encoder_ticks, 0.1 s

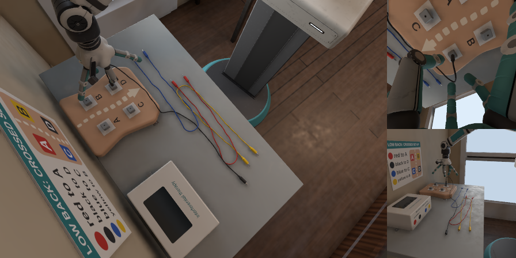R joints 26 62 60 0 58 71, 684 -311 168, 1 -1 -100, -13 -99 0, 52, tips 0 -34 147, 112 -36 129, 20 28 147, -20 27 146, -113 -37 129. Torso joints 760. Base. Camera 828 105 804, -29 -10 -95, -64 76 11
2349,2749,2733,2047,2704,2855,52,0,-34,147,112,-36,129,20,28,147,-20,27,146,-113,-37,129,760,0,0,2048

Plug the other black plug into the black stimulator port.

2349,2742,2734,2047,2712,2856,52,0,-34,147,113,-37,129,20,28,147,-20,28,146,-112,-36,129,760,0,0,2048
